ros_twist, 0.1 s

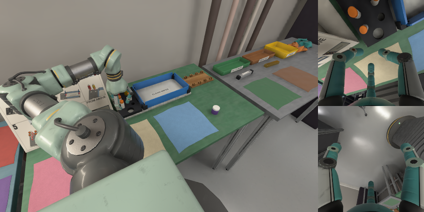R 265 -536 341, 0 0 -100, 0 100 0, 142, tips 0 -82 147, 71 41 147, -71 41 147. L 141 618 120, 0 0 -100, 100 1 0, 42, tips 0 29 146, 25 -14 147, -25 -14 146. Base. Head 62 45. Camera 62 73 618, 33 62 -71, 88 -47 0

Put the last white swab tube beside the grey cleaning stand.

right_twist: {linear: {x: 0.000, y: 0.000, z: 0.000}, angular: {x: 0.00, y: 0.00, z: 0.00}}
right_gripper: {position: 0.142}
right_thumb: {thumb_x: 0.000, thumb_y: 0.000, thumb_z: 0.000}
right_index: {index_x: 0.000, index_y: 0.000, index_z: 0.000}
right_middle: {middle_x: 0.000, middle_y: 0.000, middle_z: 0.000}
left_twist: {linear: {x: -0.200, y: -0.048, z: -0.004}, angular: {x: 0.00, y: 0.00, z: 0.00}}
left_gripper: {position: 0.042}
left_thumb: {thumb_x: 0.000, thumb_y: 0.000, thumb_z: 0.000}
left_index: {index_x: 0.000, index_y: 0.000, index_z: 0.000}
left_middle: {middle_x: 0.000, middle_y: 0.000, middle_z: 0.000}
cmd_vel: {linear: {x: 0.000, y: 0.000}, angular: {z: 0.00}}
head: {pan: 0.00, tilt: 0.00}
